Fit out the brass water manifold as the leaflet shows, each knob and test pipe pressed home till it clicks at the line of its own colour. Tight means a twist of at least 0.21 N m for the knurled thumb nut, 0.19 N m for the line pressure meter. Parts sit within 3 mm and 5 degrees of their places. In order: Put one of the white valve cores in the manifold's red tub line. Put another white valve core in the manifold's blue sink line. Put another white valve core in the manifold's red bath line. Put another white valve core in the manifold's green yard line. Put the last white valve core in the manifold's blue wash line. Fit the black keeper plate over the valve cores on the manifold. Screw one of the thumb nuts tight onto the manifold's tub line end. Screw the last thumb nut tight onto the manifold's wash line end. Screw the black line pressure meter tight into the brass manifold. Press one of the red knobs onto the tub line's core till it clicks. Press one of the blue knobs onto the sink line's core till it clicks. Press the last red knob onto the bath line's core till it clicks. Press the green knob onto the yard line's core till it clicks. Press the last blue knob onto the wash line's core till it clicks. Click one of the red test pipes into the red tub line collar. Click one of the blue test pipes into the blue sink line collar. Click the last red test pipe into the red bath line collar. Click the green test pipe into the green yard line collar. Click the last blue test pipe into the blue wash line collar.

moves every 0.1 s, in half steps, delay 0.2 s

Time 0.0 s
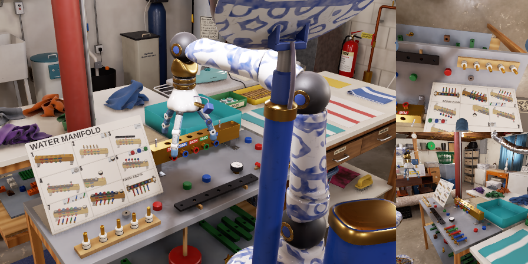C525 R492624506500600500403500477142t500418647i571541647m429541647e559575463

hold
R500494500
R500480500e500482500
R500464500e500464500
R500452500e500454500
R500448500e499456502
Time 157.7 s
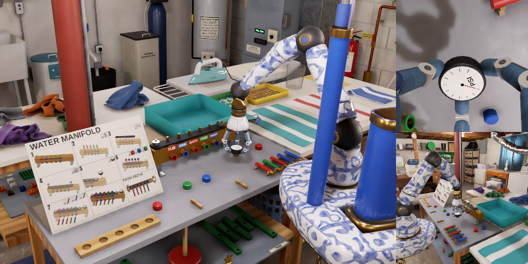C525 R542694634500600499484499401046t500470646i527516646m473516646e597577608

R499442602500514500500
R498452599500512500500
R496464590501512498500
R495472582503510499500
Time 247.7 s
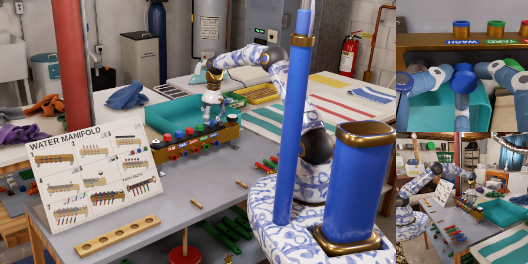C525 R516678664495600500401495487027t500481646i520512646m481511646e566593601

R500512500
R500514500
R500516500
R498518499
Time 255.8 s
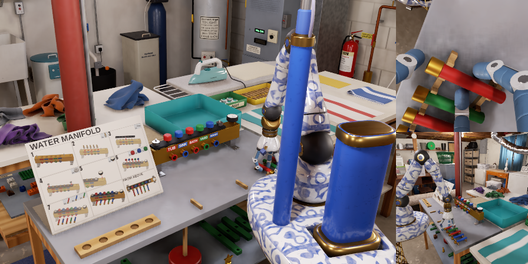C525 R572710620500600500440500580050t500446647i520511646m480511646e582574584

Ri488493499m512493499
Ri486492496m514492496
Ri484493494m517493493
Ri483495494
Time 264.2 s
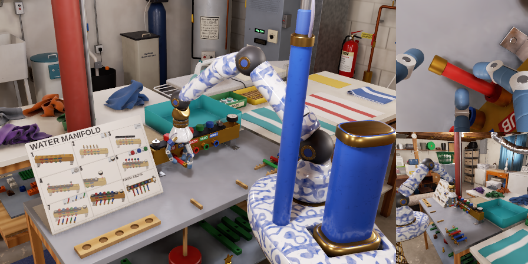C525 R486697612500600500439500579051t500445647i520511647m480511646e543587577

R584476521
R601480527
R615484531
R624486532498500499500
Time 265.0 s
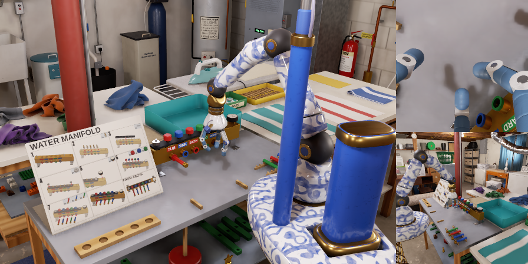C525 R518687620499600500439499579051t500445647i520511647m480511646e565573574

R626510533
R624520532
R624528532498502499500
R621532533
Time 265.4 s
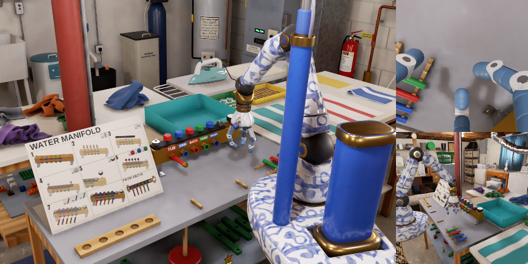C525 R549687628499600500439500579051t500445647i520511647m480511646e577570574

R615532529
R609526527
R598520525
R587516523
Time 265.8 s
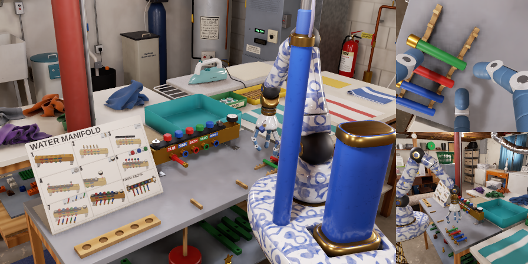C525 R574693634499600499439500580051t500445647i520511647m480511646e585571580

R572512520
R560510517
R541514510
R523518505
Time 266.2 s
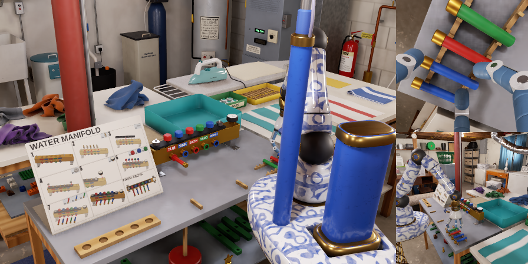C525 R591697638500600499439501580051t500445647i520511647m480511646e592574585

R511512502
hold
hold
hold
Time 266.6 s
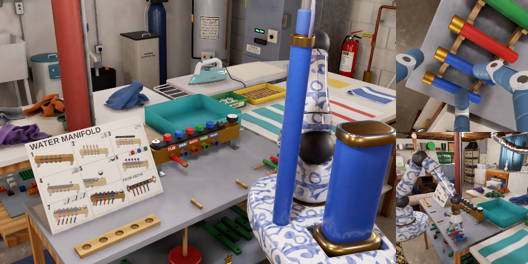C525 R599700640500600499439501579051t500445647i520511647m480511646e595576588

hold
hold
R499512502502500501500
R499526502502498501500
R499532502
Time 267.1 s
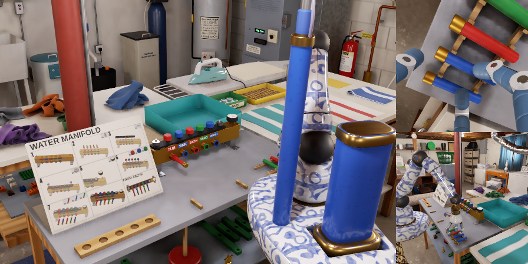C525 R599700641500600500439500580051t500445647i520511647m480511646e595576588

R499532502
R500528500
R500520500
R500510500
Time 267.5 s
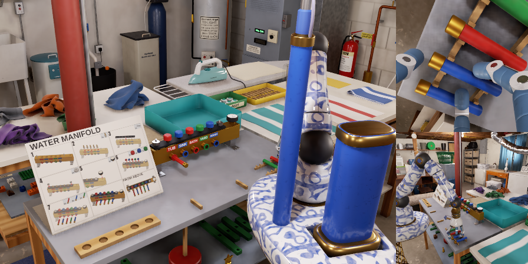C525 R599707641500600500439500579051t500445647i520511647m480511646e595579592

hold
R500500500
hold
Ri492495500m508495500
Ri488493499m511493500
Ri487493498m512493499
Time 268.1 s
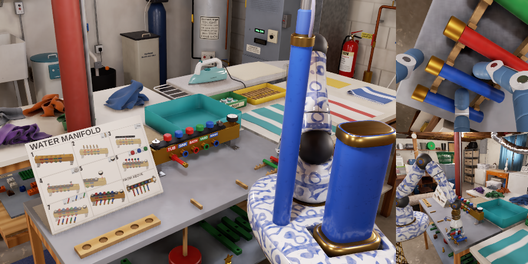C525 R599709641500600500439500579051t500445647i520511647m480511646e595580594

Ri486492496m514493496
Ri483493494m517493494
Ri483495493m517495493
Rm517497493
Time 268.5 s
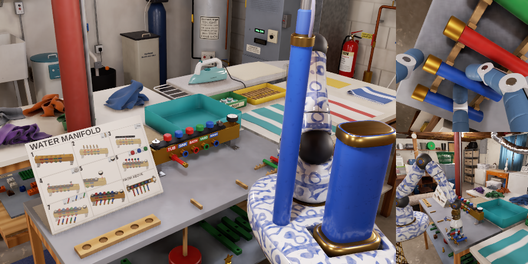C525 R599709641500600500439500579039t500445647i513505648m486505648e595580593

Rt500501500m517498493
hold
Rt500502500
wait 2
R500486500
R497470498
R474462493
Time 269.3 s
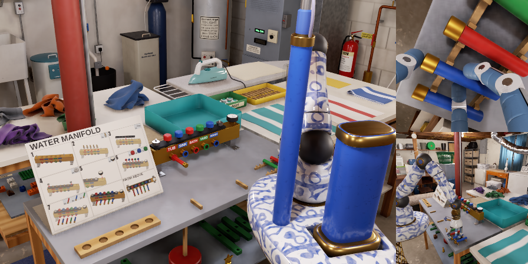C525 R599709641500600500439500579038t500446647i513503648m487503648e595580593

R448462485
R421464478
R406466473
R391468470
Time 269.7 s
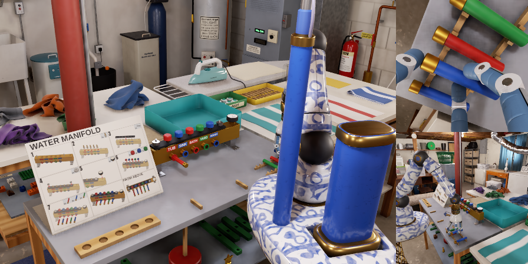C525 R592701639500600500439500579038t500446647i513503648m486503649e592576588

R382470469
R379476467
R377484466
R378496464
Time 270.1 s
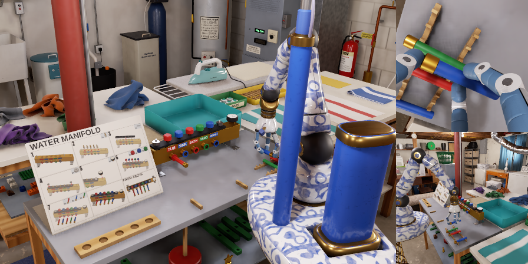C525 R571695634500600500439500579038t500446647i513503648m486503649e583572580

R378506464
R378512464
R378512464
R384510466
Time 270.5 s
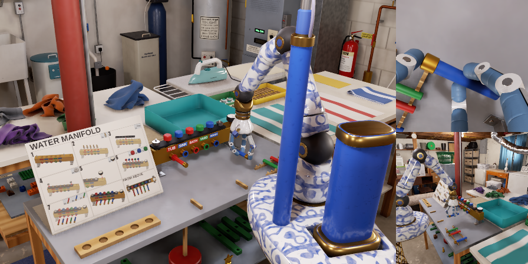C525 R542694625500600500439500579038t500446647i513503648m486503649e573572577

R392506468
R405504474
R415504476500500500500
R428502480
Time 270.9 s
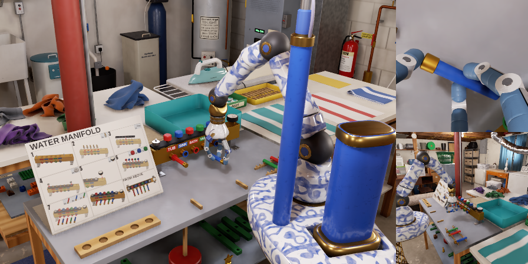C525 R521696619500600500439500579038t500446647i513503648m486503649e561576577

R441502484
R457504493
R469506499
R483504501
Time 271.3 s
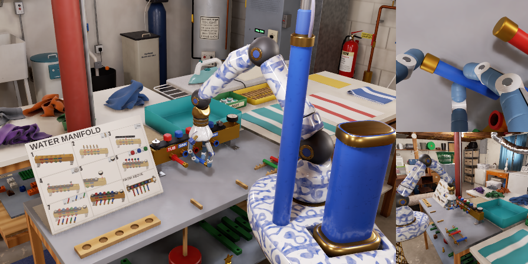C525 R504697615501600500439500579038t500446647i513503648m486503649e552580576

R494500501
hold
hold
hold
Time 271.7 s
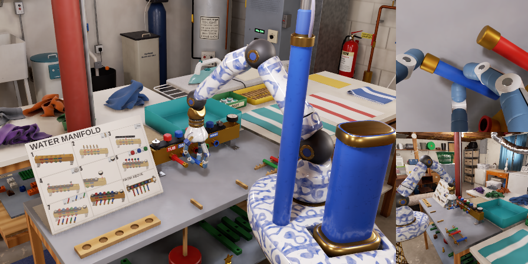C525 R500697615500600500439500579038t500446647i513503648m486503649e550582577

R498498503
R497496508
R496494509
R495496508
R493498507
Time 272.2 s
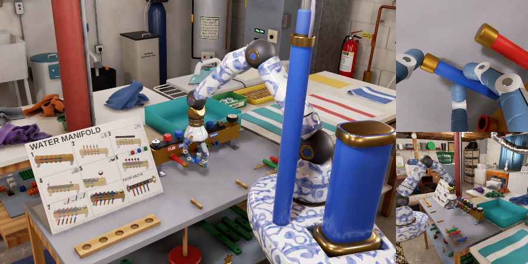C525 R500697616500600500439500579038t500446647i513503648m486503649e550583577

R495500508
R495500508
R494498510
R492498509
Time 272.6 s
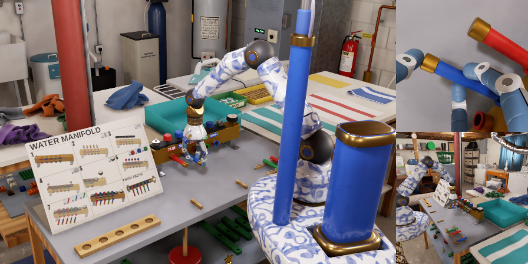C525 R499697617500600500439500579038t500446647i513503648m486503649e549583578

R493500507
R493500507
R494500510
R494498510
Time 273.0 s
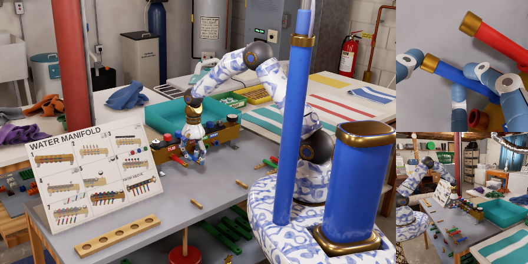C525 R497697619500600500439500579038t500446647i513503648m486503649e548585579

R494498510
R492500509
R492500509
R494498510
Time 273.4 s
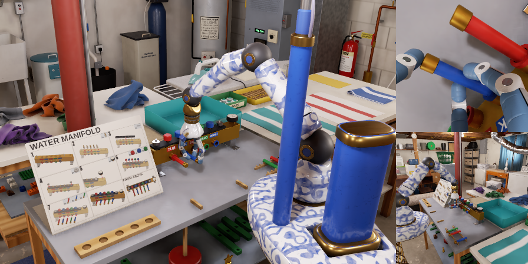C525 R496696621500600500439500579038t500446647i513503648m486503649e547586580

R494498510
R491498511t500501500
R489498514t500503500i483500493m517500493
R487498516t500507501m517502494
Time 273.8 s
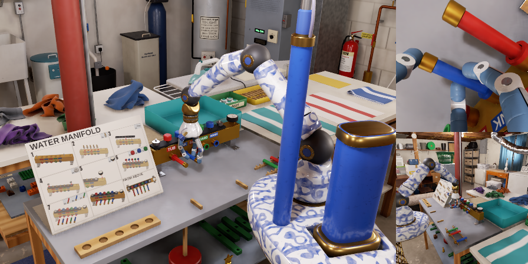C525 R495696623501600500439501579039t500444646i513501648m487501648e547587581

R488498518t500511500i484503494m517504494
R485496519t500516500
R500500500502500501500t500521499i483502494m517503494
hold
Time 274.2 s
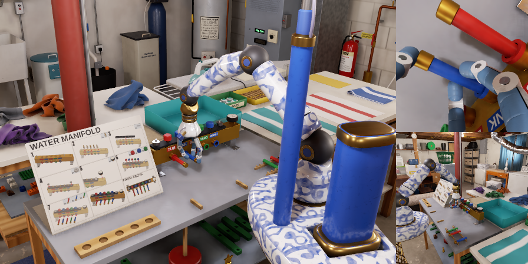C525 R494697624501600499439502579041t500440647i513498647m487498648e546589582

hold
hold
hold
hold
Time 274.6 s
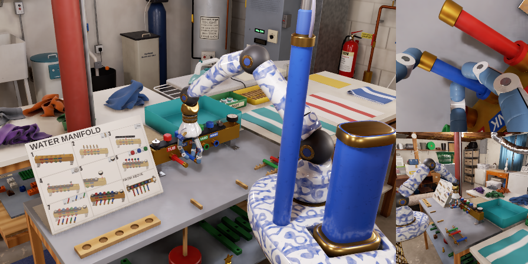C525 R494697623501600500439501579039t500444647i513501648m487501648e546588582

R506498494501500503500
R514498485
R513498484
hold
Rt500490499i483491491m517492491
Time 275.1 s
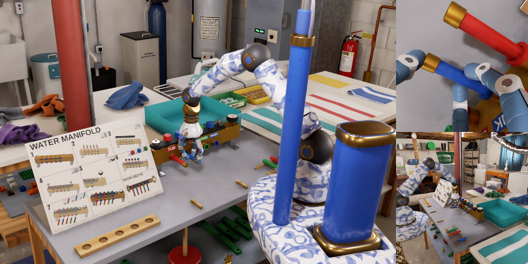C525 R495696622499600500439499579037t500450647i513506650m487507649e548586580

Rt500483498m517491491
Rt500481498i503502500m497502500
Rt500496500i507505501m493505501
Rt500506501i509507500m491507500
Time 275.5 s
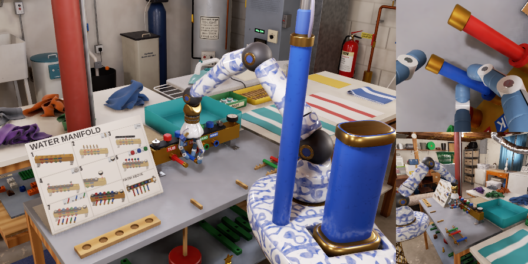C525 R496696621499600501439499579039t500448646i513508650m487509650e548585580

Rt500509501i506505500m493505500
Ri501500498m499500498
Rt500503501i499498498m502497498
Rt500502500i499498497m502497497
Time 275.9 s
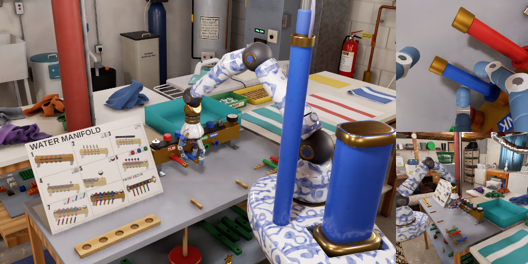C525 R496696620500600500439500579056t500442646i520514650m479514650e548585580

Ri500499498
hold
hold
R504482498
R509466497
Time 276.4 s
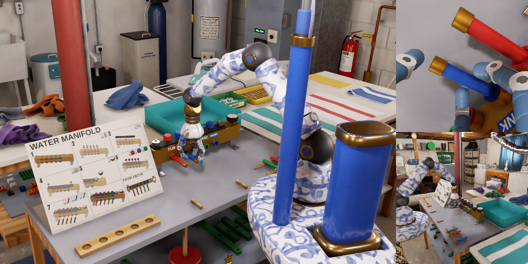C525 R496696621500600500439500579050t500446646i519512647m481512647e548586580

R533460500
R562466507
R593472515
R612474518
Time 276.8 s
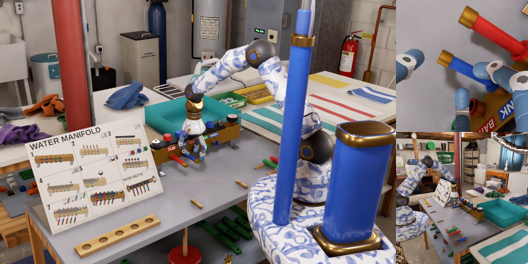C525 R498692620499600500439500579050t500446646i520512647m481512647e551582578

R623480520
R629486521
R635500523
R636514521499502497500
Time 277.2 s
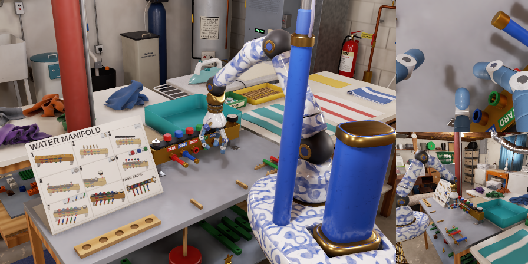C525 R518686623499600500439499579050t500446646i520512647m481512647e565574575

R632526521
R630532520
R626532519
R618528516
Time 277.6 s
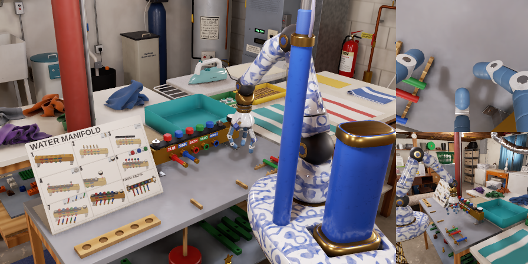C525 R549688628499600500439500579050t500446646i520512647m481512647e576570574

R605524515
R595520516
R580514513
R567512510
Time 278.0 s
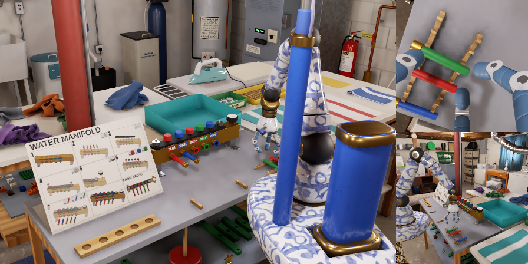C525 R574694631500600500439500579050t500446646i520512647m481512647e584571578

R546514506
R526518505
R511512502
hold
